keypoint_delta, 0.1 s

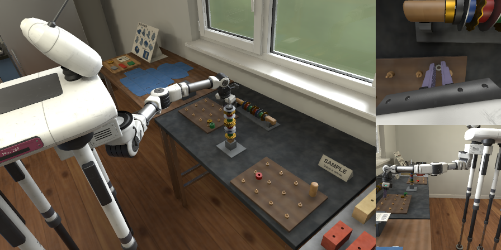R 129 876 1315, 12 99 12, 70 0 -72, 14. Base. Camera 902, -7 58 81, 99 13 0

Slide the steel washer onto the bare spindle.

R500500500503500497497500503 B500500500
